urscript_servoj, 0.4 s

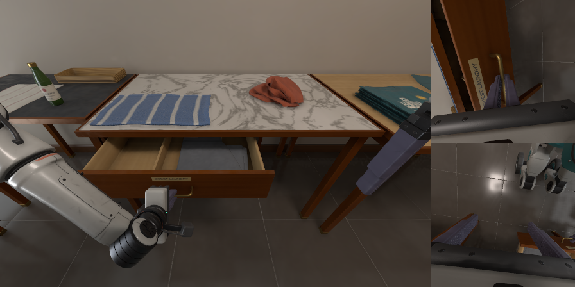R joints -11 116 37 121 -55 96 -136, 321 -319 313, 0 0 -100, 0 100 0, 128. L joints 100 23 -143 130 -165 78 46, 470 145 49, 77 0 -63, -63 0 -77, 10. Torso joints 208. Base. Head 0 40. Camera 156 0 541, 77 0 -64, 0 -100 0
servoj([-0.1957, 2.0277, 0.6523, 2.1080, -0.9654, 1.6748, -2.3748]) # right
rq_move(0) # right
servoj([1.7496, 0.3989, -2.4892, 2.2632, -2.8732, 1.3663, 0.8021]) # left
rq_move(236) # left
set_torso([0.208])
set_base([0.000, 0.000, 0.0000])
set_head([-0.0001, 0.6982])

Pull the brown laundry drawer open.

servoj([-0.1925, 2.0226, 0.6508, 2.1132, -0.9679, 1.6753, -2.3723]) # right
servoj([1.7649, 0.3613, -2.5161, 2.3120, -2.8614, 1.4051, 0.8582]) # left
rq_move(255) # left
set_base([0.000, 0.000, -0.0005])
